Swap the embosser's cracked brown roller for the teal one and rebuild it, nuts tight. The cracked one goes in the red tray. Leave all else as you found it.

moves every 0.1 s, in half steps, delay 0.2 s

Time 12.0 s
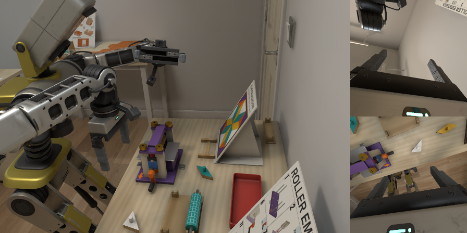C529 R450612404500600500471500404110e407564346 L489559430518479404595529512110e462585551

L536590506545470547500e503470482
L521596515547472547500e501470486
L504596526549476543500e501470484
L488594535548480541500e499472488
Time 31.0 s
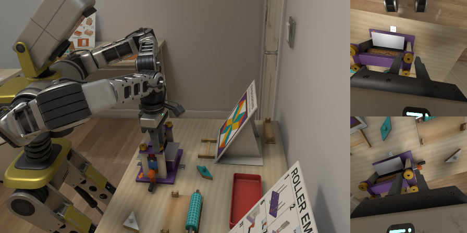C529 R475629433500600500473500404034e440558373 L470629470500600500527500596034e463573542

hold
hold
hold
R500500500500474500500 L500500500500474500500
R500500500500428500500e502510496 L500500500500426500500e498482498
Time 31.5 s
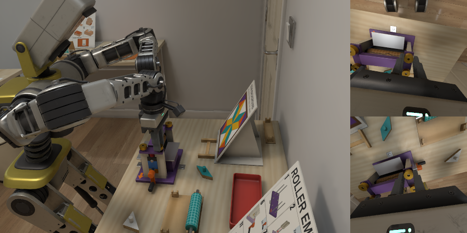C529 R476629433500600500473500404024e440558372 L469629470500600500527500596024e463573542

R500500500500394500500 L500500500500394500500
R500500500500384500500 L500500500500386500500
R500500500500384500500e504518494 L500500500500384500500e496480498
R500500500500384500500 L500500500500382500500
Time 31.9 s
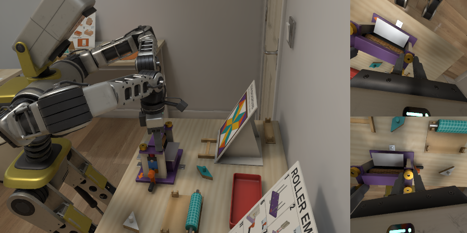C529 R476629433500600500519500402024e441560372 L469629470500600500481500598024e462570542

R500500500500382500500e504514496 L500500500500382500500
R500500500500382500500 L500500500500384500500
R500500500500384500500 L500500500500384500500e492476496
R500500500500384500500 L500500500500384500500
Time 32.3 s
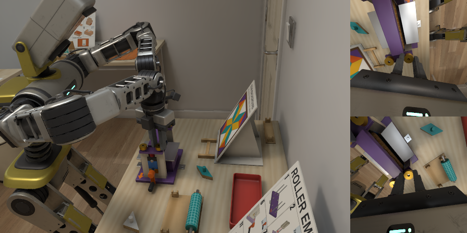C529 R476629433501600500588500452024e442564370 L469629470500600500412500548024e461566542

R500500500500384500500e504512498 L500500500500382500500e492476494
R500500500500382500500 L500500500500382500500
R500500500500382500500 L500500500500384500500e490474493
R500500500500384500500e502512498 L502500500500384500500
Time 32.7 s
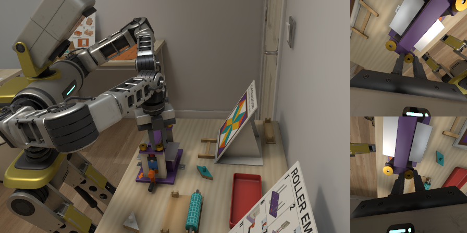C529 R476629433500600500593500536024e443568369 L469629470500600500407500463024e459562541

R500502500500384500500 L502500500500384500500
R500502500500382500500e504510500 L502500500500382500500e488474493
R500502500500382500500 L502500500500382500500
R500502500500384500500 L502500500500384500500e485470489
